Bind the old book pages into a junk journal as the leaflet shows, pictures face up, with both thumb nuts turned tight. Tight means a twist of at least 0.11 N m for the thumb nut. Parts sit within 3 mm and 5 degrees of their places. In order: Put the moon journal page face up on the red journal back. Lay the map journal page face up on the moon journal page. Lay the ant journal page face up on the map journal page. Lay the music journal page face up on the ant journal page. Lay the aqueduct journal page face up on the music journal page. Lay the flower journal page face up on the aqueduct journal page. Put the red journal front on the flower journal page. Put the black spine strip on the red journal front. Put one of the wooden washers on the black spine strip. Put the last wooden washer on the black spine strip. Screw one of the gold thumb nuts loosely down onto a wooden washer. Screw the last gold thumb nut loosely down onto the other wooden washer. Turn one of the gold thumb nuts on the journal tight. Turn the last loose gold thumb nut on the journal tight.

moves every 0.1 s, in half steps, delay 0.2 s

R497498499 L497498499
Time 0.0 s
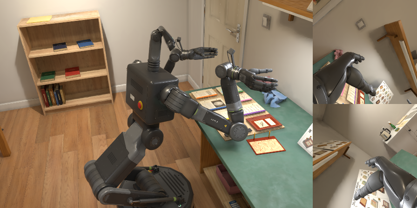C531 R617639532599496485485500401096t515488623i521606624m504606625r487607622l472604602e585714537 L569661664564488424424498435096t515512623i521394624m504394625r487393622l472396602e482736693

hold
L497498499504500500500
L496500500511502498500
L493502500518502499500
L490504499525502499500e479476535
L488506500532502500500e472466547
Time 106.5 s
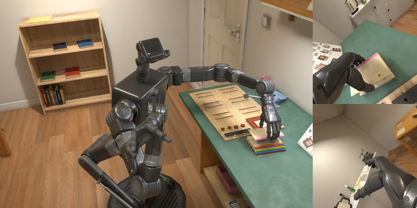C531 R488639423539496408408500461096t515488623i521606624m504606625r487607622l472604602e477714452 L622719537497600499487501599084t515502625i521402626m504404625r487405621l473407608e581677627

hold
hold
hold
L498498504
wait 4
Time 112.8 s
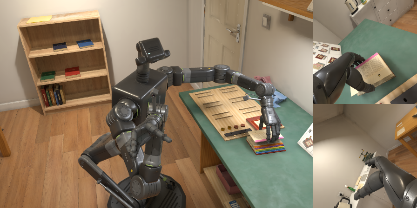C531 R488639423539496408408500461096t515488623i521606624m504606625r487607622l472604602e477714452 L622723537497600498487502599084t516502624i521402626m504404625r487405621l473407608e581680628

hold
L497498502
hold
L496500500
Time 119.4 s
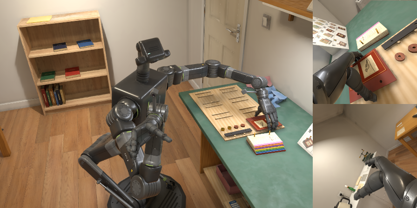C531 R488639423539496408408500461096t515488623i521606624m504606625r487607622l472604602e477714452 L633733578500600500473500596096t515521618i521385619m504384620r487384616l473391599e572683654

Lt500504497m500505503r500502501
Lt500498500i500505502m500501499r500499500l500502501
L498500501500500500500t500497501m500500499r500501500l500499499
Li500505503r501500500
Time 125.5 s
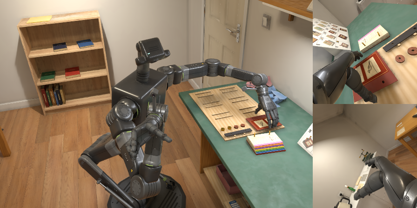C531 R488639423539496408408500461096t515488623i521606624m504606625r487607622l472604602e477714452 L633730578500600500473500596096t515525616i522381616m504381618r488381614l472387596e572681654

L497508499
hold
hold
Lt500498501i500502502m500502502r500502502l500506505
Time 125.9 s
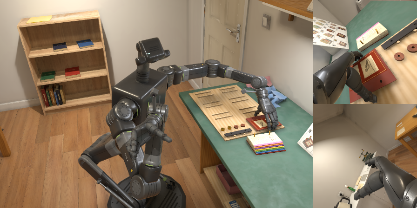C531 R488639423539496408408500461096t515488623i521606624m504606625r487607622l472604602e477714452 L633733578500600500473500596096t515525616i522381616m504381618r488381614l472387596e572683654

Lt500492505i500508505m500508505r500508505
L498496501t500493504i499502501m500501500r500506504l500502501
Lt500497502i499501500m500501500r500505503l500499499
Lt500498500i500500499r499500500l499499499
Li500501501r500501500l499499499
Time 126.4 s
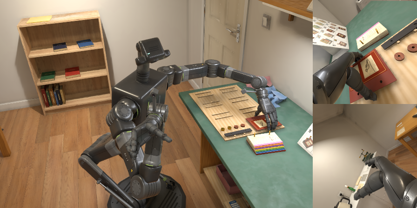C531 R488639423539496408408500461096t515488623i521606624m504606625r487607622l472604602e477714452 L633733578500600500473500596096t515520619i521385619m504385620r488386618l473393600e572683654

hold
L497496499
L497494499t500498501i500502501m500501501
Ll499498498
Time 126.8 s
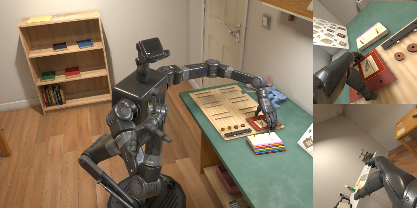C531 R489639423539496408408500461096t515488623i521606624m504606625r487607622l472604602e477714452 L633733578500600500473500596096t515519619i521385619m504385620r488386618l473395602e572683654

L500494500
Lm500501501
hold
hold
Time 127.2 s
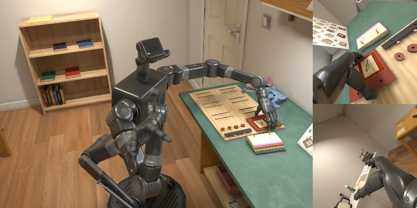C531 R488639423539496408408500461096t515488623i521606624m504606625r487607622l472604602e477714452 L633733578500600500473500596096t516519619i521385619m504385620r488386618l472396602e572683654

hold
L497496499
hold
L498494501
L498492501
L498482501
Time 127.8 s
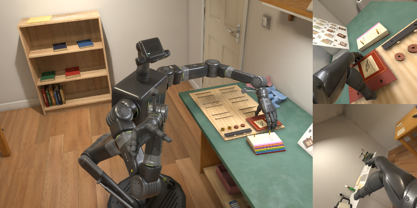C531 R488639423539496408408500461096t515488623i521606624m504606625r487607622l472604602e477714452 L633732578500600500473500596096t516519619i521385619m504385621r488386618l472396602e572682654

L497474499
L497478499
L497488499
Lt498499500
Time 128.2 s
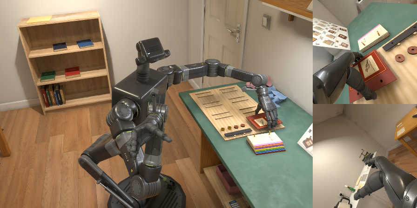C531 R488639423539496408408500461096t515488623i521606624m504606625r487607622l472604602e477714452 L633729578500600500473500596096t516519619i521385619m504385621r488386618l472396602e572682654

L498496501
hold
hold
hold
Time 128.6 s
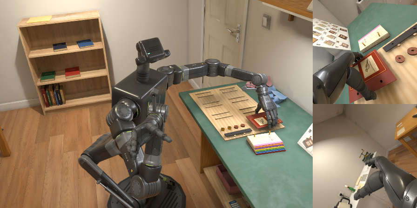C531 R489639423539496408408500461096t515488623i521606624m504606625r487607622l472604602e477714452 L633729578500600500473500596096t515519619i521385619m504385621r488386618l472396602e572681654

L495486484t501499501e505488493
L490474467
L483464443500502500500
L479462429500504500500t500497501i500503501m500502500l500499499
L476466412500506500500m500502501
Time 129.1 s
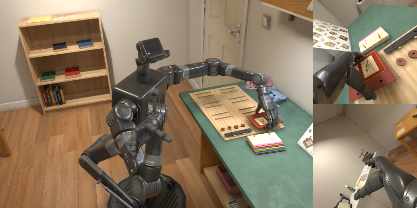C531 R489639423539496408408500461096t515488623i521606624m504606625r487607622l472604602e477714452 L632726575500600500473500596096t515519619i521385619m504386621r488386618l472396602e573680653

L476478407498508501500t499497501
L476488403497510502500
L477496405497510502500e519496429
L476498407498510501500
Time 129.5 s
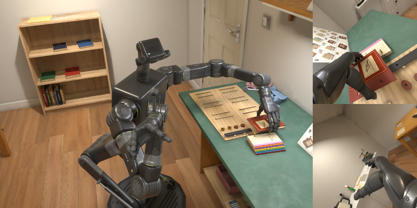C531 R488639423539496408408500461096t515488623i521606624m504606625r487607622l472604602e477714452 L628721558499600500477500597096t516519619i521386619m504386621r488386618l473398603e577678643

L478498418498508501500
L480500438498506501500
L487498459498506501500
L494498478
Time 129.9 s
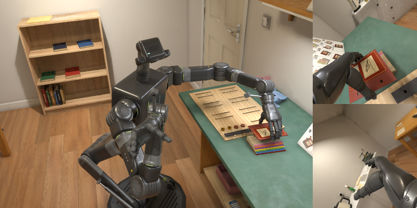C531 R488639423539496408408500461096t515488623i521606624m504606625r487607622l472604602e477714452 L624721538497600498484501599096t515519619i521386619m504386622r488386618l473398603e581678626

L496498489
hold
hold
hold
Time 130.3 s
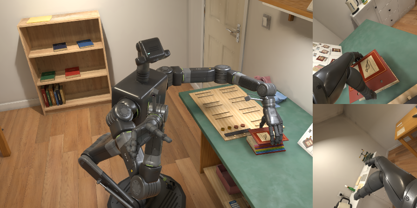C531 R488639423539496408408500461096t515488623i521606624m504606625r487607622l472604602e477714452 L623721533497600498486502599096t515519619i521386619m504386622r488386618l473398603e582678624

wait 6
L498498504
hold
hold
hold
hold
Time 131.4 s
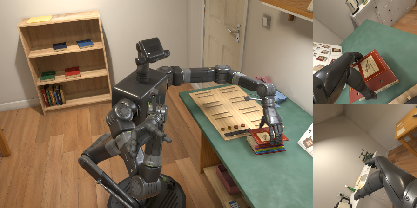C531 R488639423539496408408500461096t515488623i521606624m504606625r487607622l472604602e477714452 L623721533497600498486502599096t515519619i521386619m504386622r488386618l473398603e582678624

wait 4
L496502500
L493506500501500502500
L496508500
L498508501
L498506501
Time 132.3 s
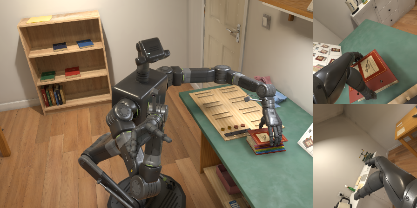C531 R488639423539496408408500461096t515488623i521606624m504606625r487607622l472604602e477714452 L622722533496600498486501599096t515519619i521386619m504386622r488386618l473398603e582679624

L498506501
L498504501
L498504501
L498502501
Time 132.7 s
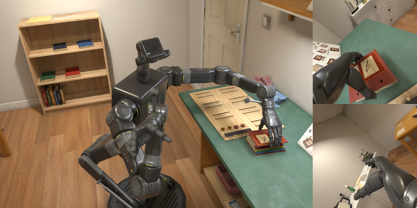C531 R488639423539496408408500461096t515488623i521606624m504606625r487607622l472604602e477714452 L622724533496600498486501599096t515519619i521386619m504386622r488386618l473398603e582680624

hold
hold
hold
L498512501
L498526501t500498501i500501501m500501500l499497499
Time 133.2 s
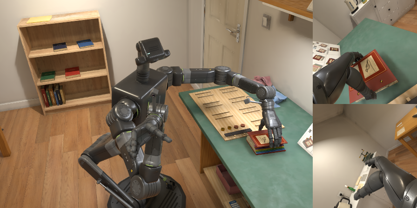C531 R488639423539496408408500461096t515488623i521606624m504606625r487607622l472604602e477714452 L622725533496600498486501599096t515519619i521386619m504386622r488386618l473398603e581680624

L498524501t500499500l500499500
Lt500501500i500500499m500499500r500499500
Lt500502499i500499499m500498499r500498499
Lt500502498i500498498m500497498r500497498l500499499
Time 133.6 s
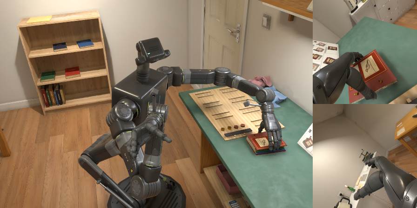C531 R488639423539496408408500461096t515488623i521606624m504606625r487607622l472604602e477714452 L622729533496600498486501599096t515519619i521386619m504386621r488386618l473397603e581682623

Lt500503498i500497498m500497498r500497498l500497498
Lt499504497i500496498m500496497r500496497l500493496
L499498503i500498499l499488492
hold
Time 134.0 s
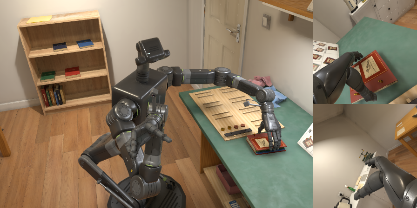C531 R488639423539496408408500461096t515488623i521606624m504606625r487607622l472604602e477714452 L622729533496600498486501599096t515522617i521383617m504383620r488383616l474398604e581682623

Lt500501499m500500499
Ll499495496
hold
hold
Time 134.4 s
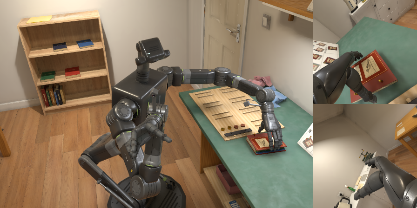C531 R488639423539496408408500461096t515488623i521606624m504606625r487607622l472604602e477714452 L622729533496600498486501599096t515525615i521382617m504381618r488381614l472387596e581682624

L498476501e502484499
L498454501
L498436501
L498438501
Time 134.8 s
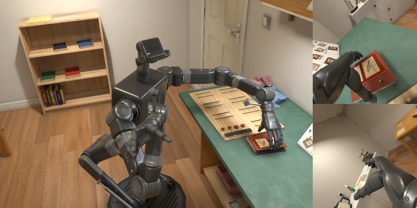C531 R488639423539496408408500461096t515488623i521606624m504606625r487607622l472604602e477714452 L622725533496600498486501599096t515525615i521382617m504381617r488381614l472384593e582680624

L498456501
hold
hold
hold
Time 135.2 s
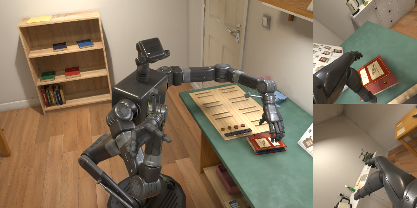C531 R488639423539496408408500461096t515488623i521606624m504606625r487607622l472604602e477714452 L622716533496600498486501599096t515525615i521382617m504381617r488381614l472384593e582676623

Lt500499501
Lt500497503i501503503m501502502r500509503l500502501
Lt501493505i502508505m502506504r500543502l501520511
Lt503490506i502513507m502510506r501572478l505556508
Lt502490505i502510505m502510506r502566453l507572481
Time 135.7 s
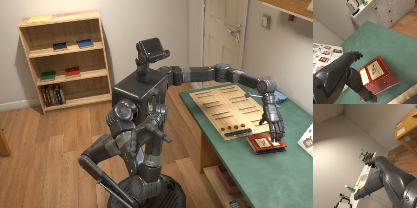C531 R488639423539496408408500461096t515488623i521606624m504606625r487607622l472604602e477714452 L622716533496600498486501599096t515524617i522383618m504382618r488386616l472386595e582676623

Lt500493503i501505503m501507504r502536456l506554456
Lr501508472l503523462
Lr501501494
Lt499500500r500500498l501500497
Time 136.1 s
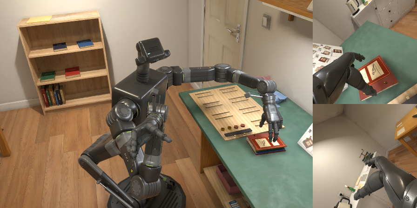C531 R488639423539496408408500461096t515488623i521606624m504606625r487607622l472604602e477714452 L622716533496600498486501599096t516513623i524393624m506393625r490460573l479461571e582676623

L492498510500498500500t499494501i500505501m500506500r500500497l500499496
L475498521499496498500
L454498541499494498500t500491501i500509501m500510500
L436500554501492497500t500493500m500506500e486492580
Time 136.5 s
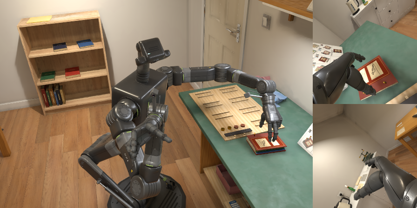C531 R488639422539496408408500461096t515488623i521606624m504606625r487607622l472604602e477714452 L621716534496600498485501599096t515509624i524397625m506396625r490460567l479461562e582676624

L425500565501490497500t500489500i500510500m500509500e479490591
L419500568499490498500t500494500i500510499e473492592
L423506566499490498500t500491500i500511499m500510500e469498585
L428518563501490497500t500493500i500510500m500512500e467502575
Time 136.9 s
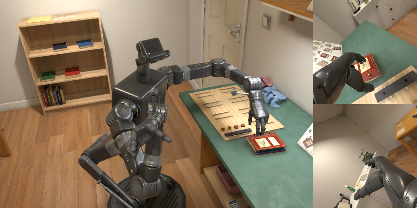C531 R488639423539496408408500460096t515488623i521606624m504606625r487607622l472604602e477714452 L608717545499600498479501598077t515498624i524408626m506406625r490460566l478461560e579675640

L442526548501492497500t500489500i500513500m500512500
L467530526t500488500m500512500
L485526511t500489500i500505500m500505500
L495518503t500497500i500503500m500505500
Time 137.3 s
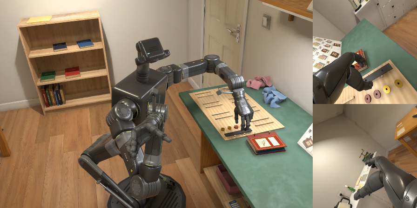C531 R488639423539496408408500461096t515488623i521606624m504606625r487607622l472604602e477714452 L595721556501600498473503596053t515488624i524422625m506420625r490460566l478461560e572675656

L497508502t500498500
Lt500497500l500500499
Lt501482497i499509499m500509498r500500498l500500498
Lt500498500i500501500m500501500r501500500l501500500
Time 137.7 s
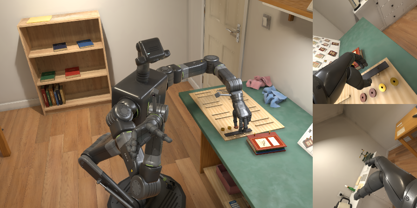C531 R489639423539496408408500461096t515488623i521606624m504606625r487607622l472604602e477714452 L594724556501600498473502596041t515482624i524427625m506426625r490460566l478461560e571677657

Lt500503501i500498501r500500501
Lr500500501
Li500498500
Lt500501500
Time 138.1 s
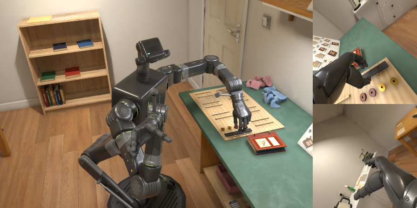C531 R488639423539496408408500461096t515488623i521606624m504606625r487607622l472604602e477714452 L594724557501600498473502596036t515479625i523427626m506427625r490460566l479461560e571677657

hold
L500500500
L500512500
L498524501
L498528501
L498524501
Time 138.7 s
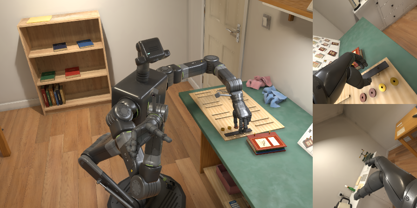C531 R488639423539496408408500461096t515488623i521606624m504606625r487607622l472604602e477714452 L594726556501600498473502596038t515480625i523427625m506427625r490460566l479461560e571678657

L498516501
L498508501
hold
hold
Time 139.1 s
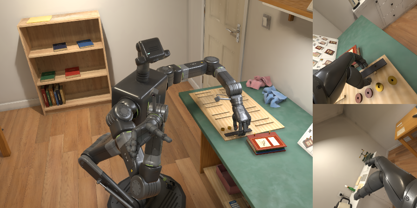C531 R488639423539496408408500461096t515488623i521606624m504606625r487607622l472604602e477714452 L594731557501600498473502596038t515480625i523427625m506427625r490460566l479461560e571679657

Lt500496500i500502500m500502500
Lt500491500i500507500m500508500
Lt500488500i500511500m500511500
Lt500498499i500501500m500501500
Lt500493498i500502499m500502499r500500498l500500498
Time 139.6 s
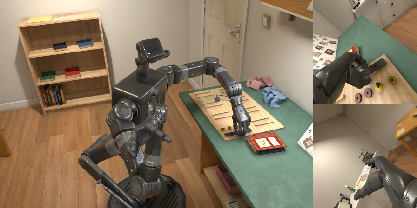C531 R488639423539496408408500461096t515488623i521606624m504606625r487607622l472604602e477714452 L594731557501600498473502596032t515476625i523429625m506430625r490460566l479461560e571679657

Lt500491497i500502499m500502498r500500497
Li500504499m500504499l500500497
Lr500500497
Lt501494499m500504499r500500497l501500497
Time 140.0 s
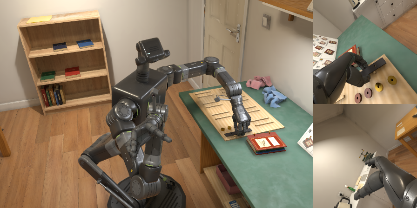C531 R488639423539496408408500461096t515488623i521606624m504606625r487607622l472604602e477714452 L594731557501600498473502596021t515470624i524433625m506434625r490460564l479461558e571679657

hold
Lr500500497l501499498
Ll500500498
hold
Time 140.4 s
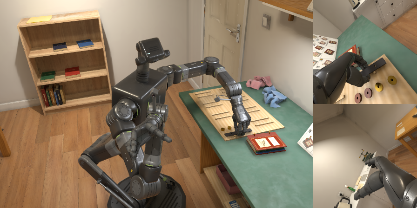C531 R488639423539496408408500461096t515488623i521606624m504606625r487607622l472604602e477714452 L594731557501600498473502596021t515469624i524434625m506434625r490460561l479461555e571679657

Li499504499r500499497l500500498
hold
L498496501
Lr499499499l500499499
L500494500
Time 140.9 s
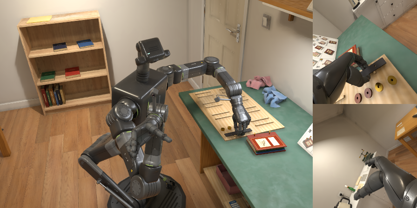C531 R488639423539496408408500461096t515488623i521606624m504606625r487607622l472604602e477714452 L594731557501600498473502596021t515470624i523434625m506434625r490459557l479460552e571679657

L500494500
L498488501r500498499l500499499
L497482499
L497478499
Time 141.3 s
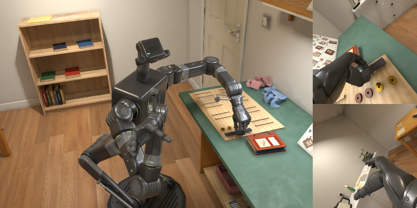C531 R488639423539496408408500461096t515488623i521606624m504606625r487607622l472604602e477714452 L594731557501600498473502596021t515470624i523434625m506434625r490459557l478459552e571679657

L498480501
L498488501
L498494501
hold
